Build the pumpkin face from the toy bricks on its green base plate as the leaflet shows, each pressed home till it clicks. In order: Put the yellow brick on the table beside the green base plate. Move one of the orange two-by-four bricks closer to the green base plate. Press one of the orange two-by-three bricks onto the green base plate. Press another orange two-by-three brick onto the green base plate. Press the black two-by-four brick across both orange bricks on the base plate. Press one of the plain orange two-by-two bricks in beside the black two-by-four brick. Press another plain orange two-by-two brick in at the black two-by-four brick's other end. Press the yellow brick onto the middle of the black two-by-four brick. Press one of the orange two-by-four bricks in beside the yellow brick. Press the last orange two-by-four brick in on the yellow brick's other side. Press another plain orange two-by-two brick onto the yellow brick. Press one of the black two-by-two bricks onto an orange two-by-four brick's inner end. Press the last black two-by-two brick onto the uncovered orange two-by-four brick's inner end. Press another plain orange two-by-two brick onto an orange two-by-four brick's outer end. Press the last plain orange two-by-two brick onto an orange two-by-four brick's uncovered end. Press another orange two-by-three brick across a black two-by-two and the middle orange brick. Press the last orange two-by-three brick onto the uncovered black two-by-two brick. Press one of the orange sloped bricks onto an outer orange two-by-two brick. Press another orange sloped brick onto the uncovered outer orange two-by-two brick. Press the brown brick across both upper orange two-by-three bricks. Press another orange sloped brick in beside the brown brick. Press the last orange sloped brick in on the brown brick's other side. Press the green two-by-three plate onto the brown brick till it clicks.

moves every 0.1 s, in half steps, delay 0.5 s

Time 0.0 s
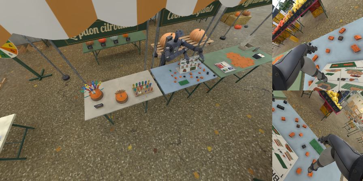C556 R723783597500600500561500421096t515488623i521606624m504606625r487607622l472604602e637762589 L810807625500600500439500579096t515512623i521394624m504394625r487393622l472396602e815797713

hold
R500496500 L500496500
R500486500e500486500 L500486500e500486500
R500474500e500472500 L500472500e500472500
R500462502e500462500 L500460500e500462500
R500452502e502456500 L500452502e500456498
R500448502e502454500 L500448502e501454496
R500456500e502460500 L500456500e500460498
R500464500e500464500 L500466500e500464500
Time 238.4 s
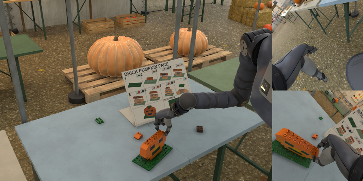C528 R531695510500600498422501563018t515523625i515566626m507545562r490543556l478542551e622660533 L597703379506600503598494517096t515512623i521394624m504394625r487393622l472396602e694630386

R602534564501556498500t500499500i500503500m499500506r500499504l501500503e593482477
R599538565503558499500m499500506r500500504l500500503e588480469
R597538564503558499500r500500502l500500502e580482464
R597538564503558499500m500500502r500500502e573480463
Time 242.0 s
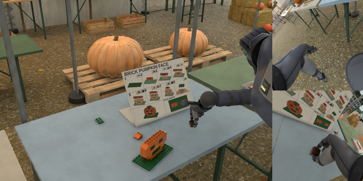C528 R567697532500600500481500598014t515526624i515565625m506544567r490540559l479541553e651652529 L597703379506600503598494517096t515512623i521394624m504394625r487393622l472396602e694630386

R401466426499454502500e395516491
R413474435497462501500e406510484
R424480444498472499500e419506480
R442494456500482500500
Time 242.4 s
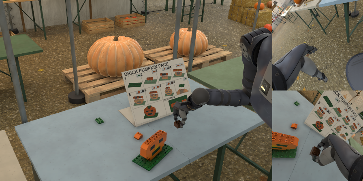C528 R546687516501600501446500584014t515526624i515565625m506544564r490541557l478542552e629659532 L597703379506600503598494517096t515512623i521394624m504394625r487393622l472396602e694630386

R459506470499490502500
R479510484
hold
hold
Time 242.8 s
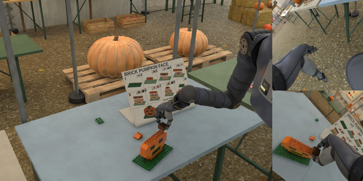C528 R527681502501600501425500566015t515526624i515565625m506545563r490542556l478542551e608662529 L597703379506600503598494517096t515512623i521394624m504394625r487393622l472396602e694630386

hold
hold
R499506502497502501500
R499514502
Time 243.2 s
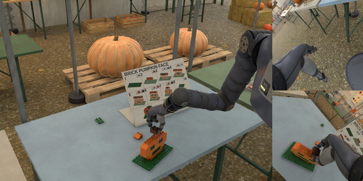C528 R521682498500600501422500562015t515526624i515565625m506545563r490542556l478542551e603662526 L597703379506600503598494517096t515512623i521394624m504394625r487393622l472396602e694630386

R501522503
R502524501
R500520500
R498514499
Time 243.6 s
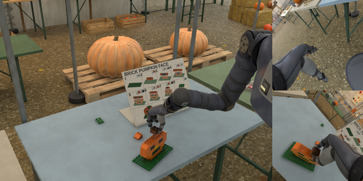C528 R522682498500600500422500563015t515526624i515565625m506545563r490542556l478542551e604662526 L597703379506600503598494517096t515512623i521394624m504394625r487393622l472396602e694630386

R500510500
R500510500
R500512500
R500516500
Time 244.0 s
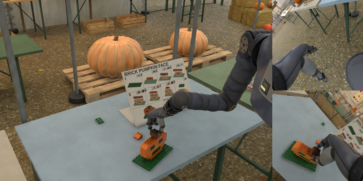C528 R522687498500600499422500563015t515526624i515565625m506545563r490542556l478542551e606663526 L597703379506600503598494517096t515512623i521394624m504394625r487393622l472396602e694630386

R500518500
R500518500
hold
hold
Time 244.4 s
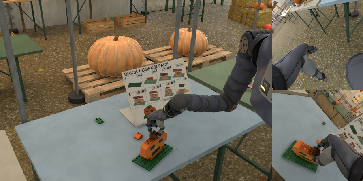C528 R521689498500600499422500563015t515525624i515565625m506545563r490542556l478542551e606663526 L597703379506600503598494517096t515512623i521394624m504394625r487393622l472396602e694630386

R500508500
R500502500
hold
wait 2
R500500500
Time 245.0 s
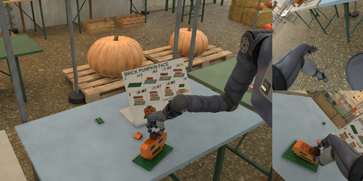C528 R521690498499600499422500563015t515526624i515565625m506545563r490542556l478542551e607663526 L597703379506600503598494517096t515512623i521394624m504394625r487393622l472396602e694630386

hold
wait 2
Rt502523493i504477492r500501500
R500502500t500504499i500496499r500501500
Rt500499500i500501500r500499500
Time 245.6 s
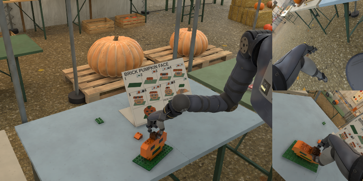C528 R521689498500600499422500563015t515526624i515565625m506545563r490542556l478542551e607663526 L597703379506600503598494517096t515512623i521394624m504394625r487393622l472396602e694630386

Rt500498500i500502500r500499500
Rt500497500i500503500
Rt500495500i500505500m500500502r500500501l500499501
Rt500489500i500512500m500499506r500498503
R500500500t500492500i500510500m500500506r500499506l501498505
Ri500506500m500500506l501499504
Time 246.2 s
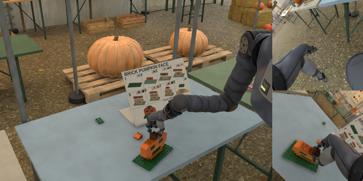C528 R521690498500600499422500563018t514524625i515567626m506545563r490542556l478542551e607663526 L597703379506600503598494517096t515512623i521394624m504394625r487393622l472396602e694630386

Rt501500500m500500505r500500503l501498504
Rm500499504r500500502l500500504
Rm500499503r500500502
Rr500500502l501500502
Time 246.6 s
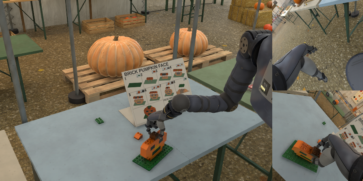C528 R521690498500600499422500563030t514516625i515577626m506544567r490540558l478541552e607663526 L597703379506600503598494517096t515512623i521394624m504394625r487393622l472396602e694630386

R500498500m500500501r500500502l501500501
R499488502r500500502
R498468503
R493454517
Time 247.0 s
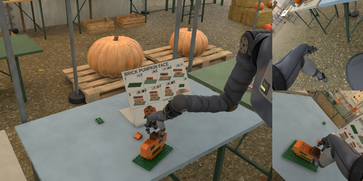C528 R521690498500600499422500563033t515514625i515580626m506543573r490540564l478539558e607663526 L597703379506600503598494517096t515512623i521394624m504394625r487393622l472396602e694630386

R476458546500502500500
R462484572500504500500
R455526587500504500500
R456562586501504498500e503486536
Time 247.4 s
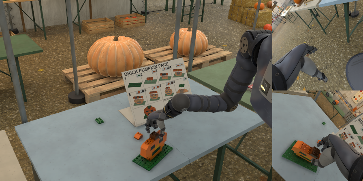C528 R521688498500600499422500563033t515514625i515580626m506543574r490540566l479539559e607663526 L597703379506600503598494517096t515512623i521394624m504394625r487393622l472396602e694630386

R461580577501504498500
R467580566502504501500
R473574556502504501500
R477564545
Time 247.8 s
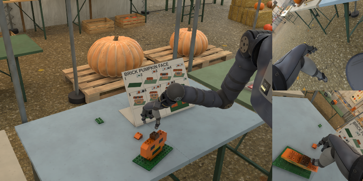C528 R514684512500600499424500564033t515514625i515580626m506543574r490540566l479539559e603660531 L597703379506600503598494517096t515512623i521394624m504394625r487393622l472396602e694630386

R484554532501502503500
R491540520
R498522508
hold
